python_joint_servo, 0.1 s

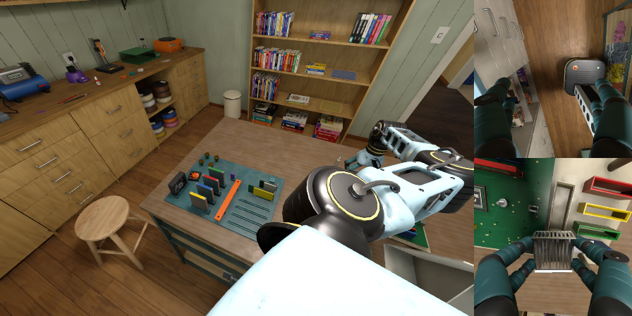R joints 103 132 -113 57 -90 75 86, -29 -744 95, 0 1 -100, 94 35 1, 50, tips 19 -32 130, 19 34 131, -19 33 131, -19 -32 131. L joints 99 104 -96 139 -90 93 -55, 299 356 232, 0 0 -100, 0 -100 0, 112, tips 19 66 131, 19 -66 131, -19 -66 131, -19 66 131. Torso joints 756. Base. Head -55 44. Camera 97 -69 660, 41 -59 -70, -82 -57 0
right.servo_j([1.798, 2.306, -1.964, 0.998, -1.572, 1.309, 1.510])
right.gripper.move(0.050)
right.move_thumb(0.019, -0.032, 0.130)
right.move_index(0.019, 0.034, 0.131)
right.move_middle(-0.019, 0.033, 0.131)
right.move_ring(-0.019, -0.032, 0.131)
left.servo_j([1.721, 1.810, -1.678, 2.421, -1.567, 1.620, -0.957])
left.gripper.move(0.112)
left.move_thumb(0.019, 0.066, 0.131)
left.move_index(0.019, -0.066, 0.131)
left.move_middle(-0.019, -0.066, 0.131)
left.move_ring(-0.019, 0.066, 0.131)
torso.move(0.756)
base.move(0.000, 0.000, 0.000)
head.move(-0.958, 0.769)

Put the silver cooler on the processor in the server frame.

right.servo_j([1.801, 2.296, -1.968, 0.959, -1.571, 1.305, 1.498])
right.gripper.move(0.035)
right.move_thumb(0.019, -0.012, 0.125)
right.move_index(0.019, 0.000, 0.120)
right.move_middle(-0.019, 0.000, 0.120)
right.move_ring(-0.019, 0.000, 0.120)
left.servo_j([1.720, 1.810, -1.679, 2.421, -1.569, 1.619, -0.958])
